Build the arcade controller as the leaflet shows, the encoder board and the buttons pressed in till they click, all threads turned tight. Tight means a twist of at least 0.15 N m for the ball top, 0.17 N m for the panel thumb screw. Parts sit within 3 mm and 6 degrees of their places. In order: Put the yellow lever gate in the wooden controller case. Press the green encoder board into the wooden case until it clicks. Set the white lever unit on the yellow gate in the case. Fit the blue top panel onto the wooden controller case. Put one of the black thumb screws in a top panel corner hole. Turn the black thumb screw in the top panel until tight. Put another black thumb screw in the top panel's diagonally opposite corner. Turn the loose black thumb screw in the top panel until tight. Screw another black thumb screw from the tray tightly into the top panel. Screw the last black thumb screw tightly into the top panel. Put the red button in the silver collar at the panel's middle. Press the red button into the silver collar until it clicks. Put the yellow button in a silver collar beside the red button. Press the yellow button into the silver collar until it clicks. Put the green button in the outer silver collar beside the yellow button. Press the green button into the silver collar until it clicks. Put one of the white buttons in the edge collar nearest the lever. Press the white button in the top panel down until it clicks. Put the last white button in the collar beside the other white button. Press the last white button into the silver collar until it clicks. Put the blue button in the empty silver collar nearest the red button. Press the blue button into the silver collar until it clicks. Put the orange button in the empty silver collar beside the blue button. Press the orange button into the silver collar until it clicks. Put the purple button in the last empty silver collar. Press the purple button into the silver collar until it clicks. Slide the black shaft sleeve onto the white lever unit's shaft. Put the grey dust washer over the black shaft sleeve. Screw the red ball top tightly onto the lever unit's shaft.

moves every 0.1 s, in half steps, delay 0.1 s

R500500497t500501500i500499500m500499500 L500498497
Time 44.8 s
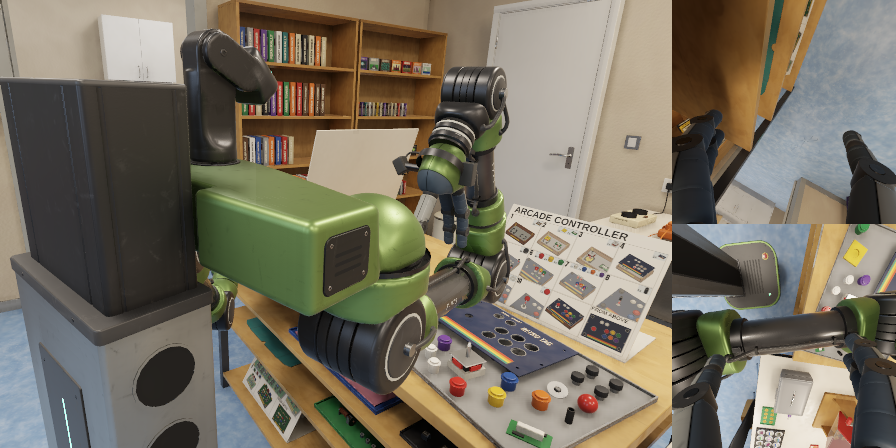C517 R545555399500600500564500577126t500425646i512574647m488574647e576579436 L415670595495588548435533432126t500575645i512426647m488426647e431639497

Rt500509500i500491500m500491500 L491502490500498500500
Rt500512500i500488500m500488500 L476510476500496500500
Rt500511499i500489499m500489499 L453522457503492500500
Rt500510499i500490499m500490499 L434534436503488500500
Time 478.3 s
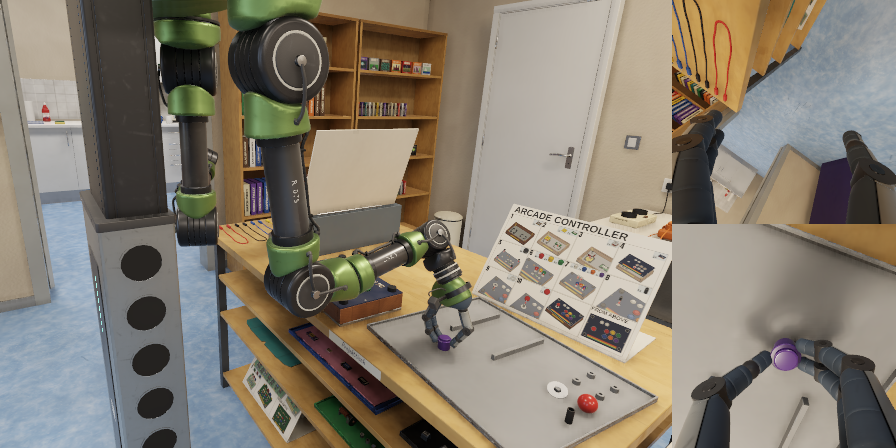C517 R575635467500600500423500564025t500479645i512521646m488521647e492585427 L384608600483583552451539422126t500575645i512426647m488426647e421585506

R500462500
R485440512501494498500
R460430529500484500500
R430432550500474500500
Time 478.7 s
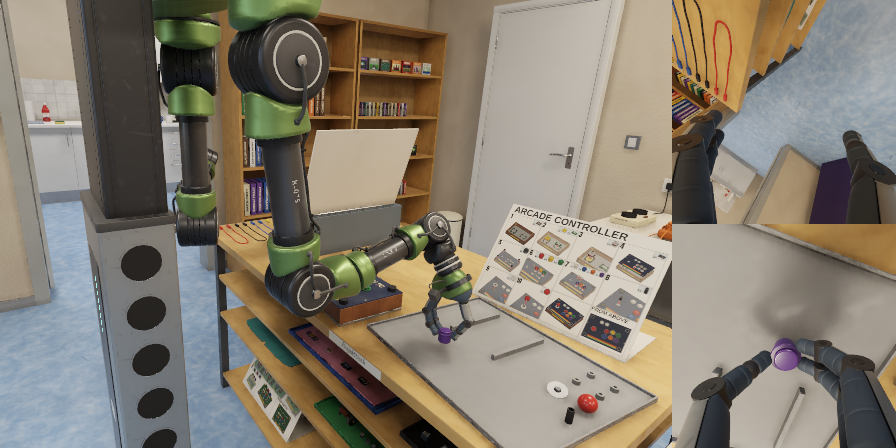C517 R574629468500600500422500563025t500479645i512521646m488521647e492585428 L384608600483583552451539422126t500575645i512426647m488426647e421585506

R410440566500466500500
R399450576500460500500
R393460582502458501500
R390468584501456503500
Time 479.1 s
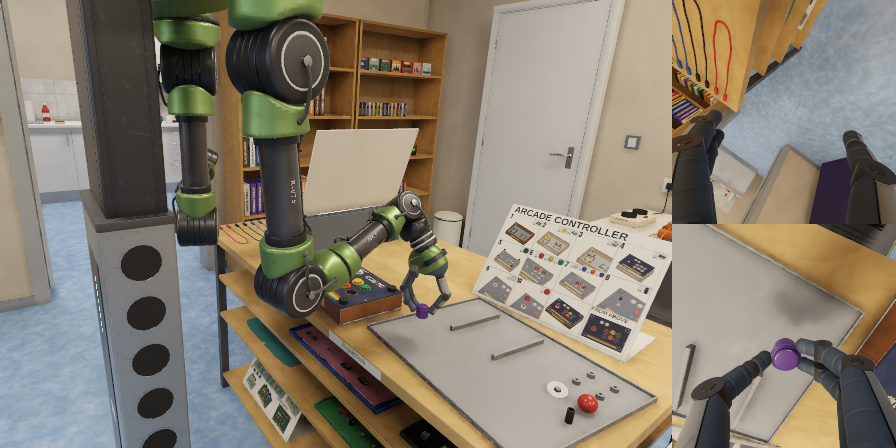C517 R560619479501600500412501547025t500479645i512521646m488521647e488585426 L384608600483583552451539422126t500575645i512426647m488426647e421585506

R389476585501458503500
R387480584501458503500
R389486585502458501500
R390492584502458501500
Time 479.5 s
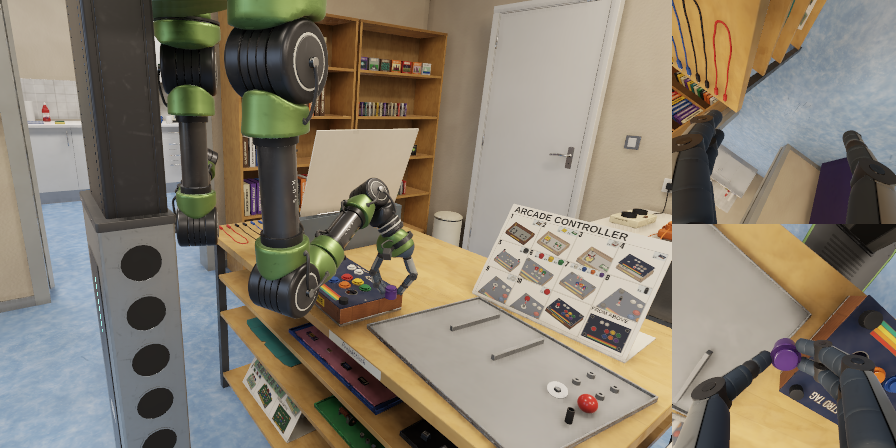C517 R543615493501600499403501526025t500479645i512521646m488521647e486585425 L384608600483583552451539422126t500575645i512426647m488426647e421585506

R393498582502458501500
R404504572501464503500
R424506556501472503500
R448506538501480503500
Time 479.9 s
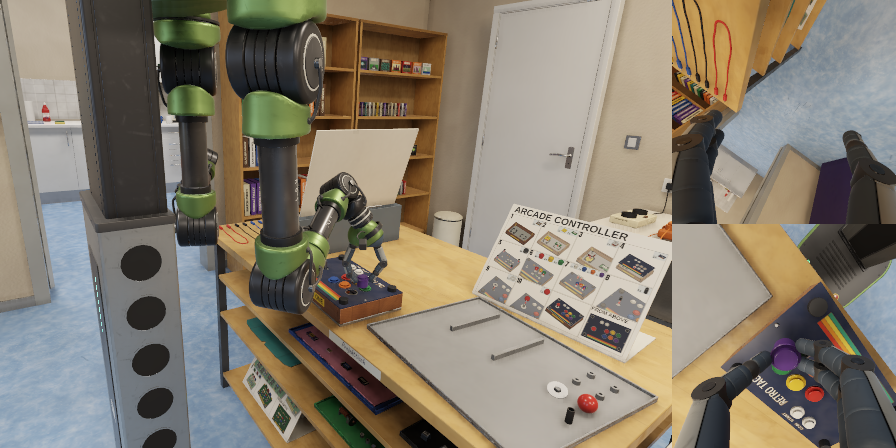C517 R526615506501600499400501504025t500479645i512521646m488521647e485585427 L384608600483583552451539422126t500575645i512426647m488426647e421585506

hold
hold
hold
hold
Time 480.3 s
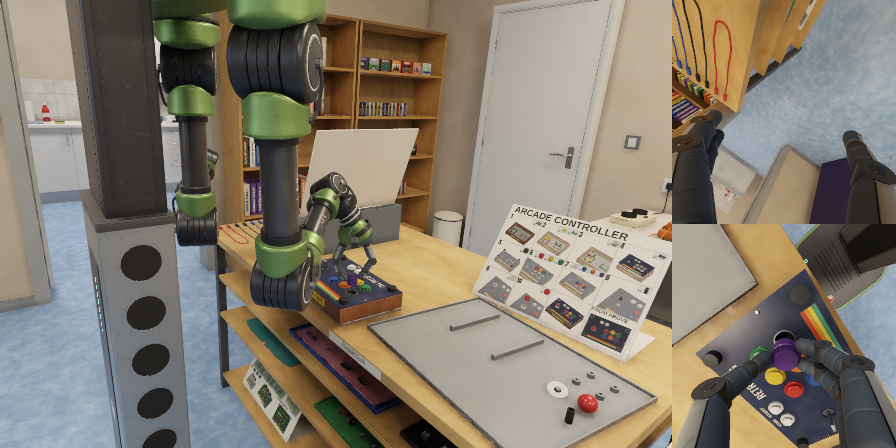C517 R521615509500600499400500497025t500479645i512521646m488521647e485585429 L384608600483583552451539422126t500575645i512426647m488426647e421585506

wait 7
R500502500496500500500
R499506502488500500500
R499510502478500500500
R498514503473500502500
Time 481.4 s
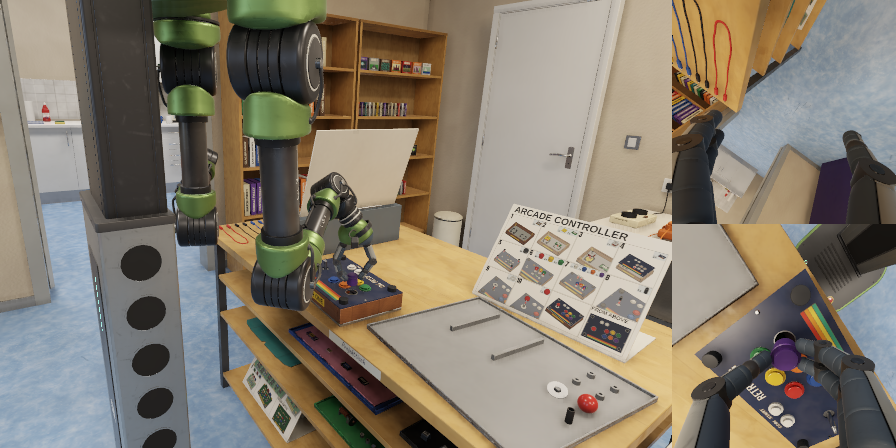C517 R521616510500600499400500497025t500479645i512521646m488521647e486585430 L384608600483583552451539422126t500575645i512426647m488426647e421585506

R501520503476500501500
R499524502480500502500
R500522500
R498518499
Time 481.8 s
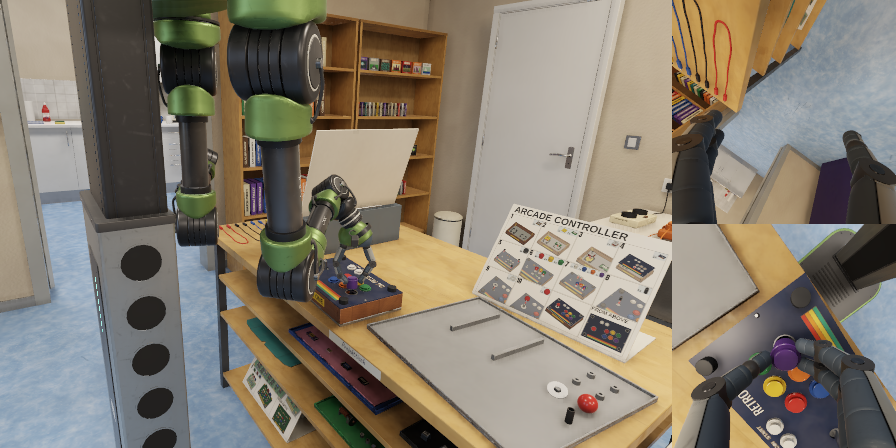C517 R521619510499599484400499497025t500479645i512521646m488521647e487584436 L384608600483583552451539422126t500575645i512426647m488426647e421585506

hold
hold
R499500502
R501500503503500499500
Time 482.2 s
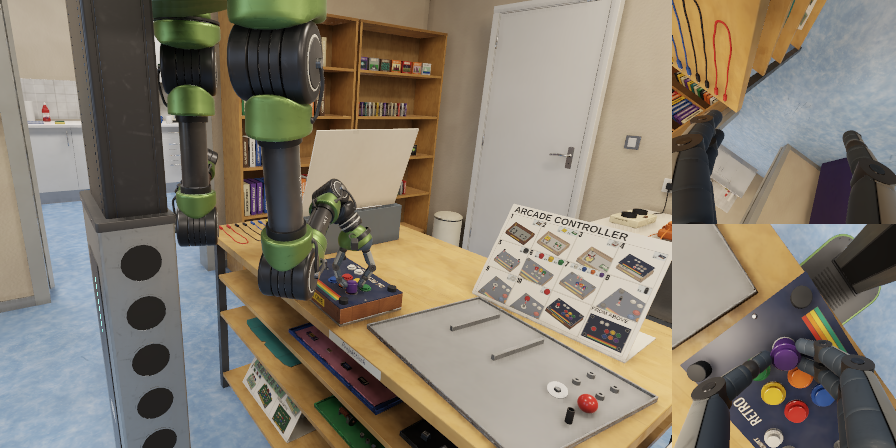C517 R521621510499598482400498497025t500479645i512521646m488521647e487584437 L384608600483583552451539422126t500575645i512426647m488426647e421585506

R500502500514500500500
R500504493528500501500
R500504486535500501500
R499506483535500501500
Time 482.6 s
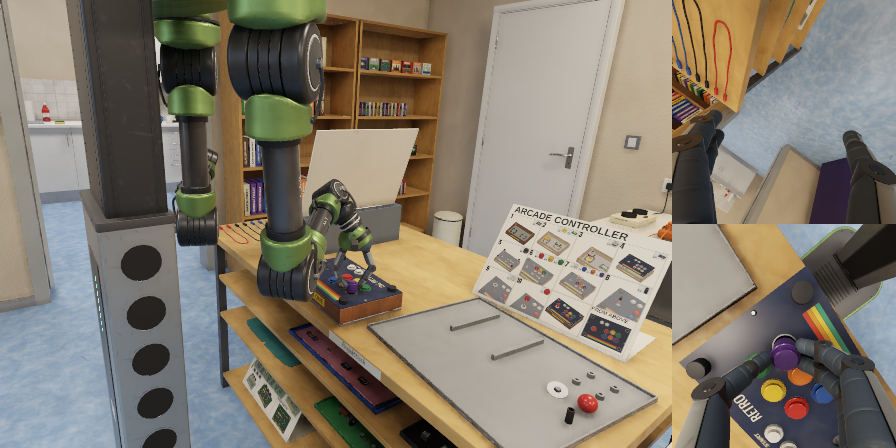C517 R521622511499599487400498497025t500479645i512521646m488521647e486584435 L384608600483583552451539422126t500575645i512426647m488426647e421585506

R499510487
R500510493
R499508497504500500500
hold
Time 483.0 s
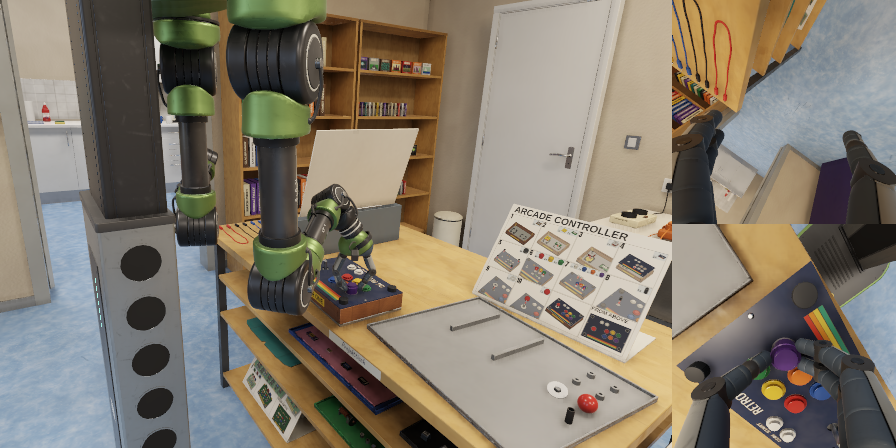C517 R521623509498600502400498497025t500479645i512521646m488521647e485585426 L384608600483583552451539422126t500575645i512426647m488426647e421585506

R499500497
hold
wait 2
Rt500507498i500495499m500492498
Rt500502499i500498499m500497499
